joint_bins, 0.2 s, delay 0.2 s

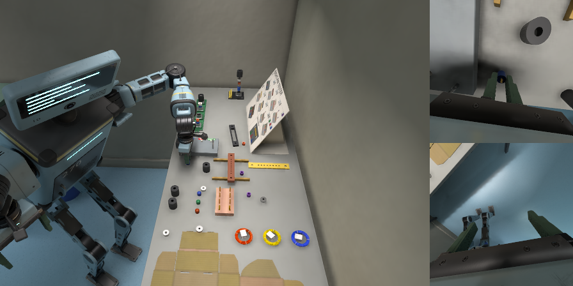R joints 33 116 23 125 126 -94 41, 341 -364 278, 0 0 -100, 0 -100 0, 110. L joints 133 70 -115 127 86 -77 77, 402 320 30, 0 0 -100, 34 -94 0, 19. Torso joints 358. Base. Camera 968 -504 983, -35 68 -65, 89 45 0

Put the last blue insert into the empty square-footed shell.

128 128 128 128 128 128 128 255 133 130 133 130 135 121 127 32 128 128 128 128
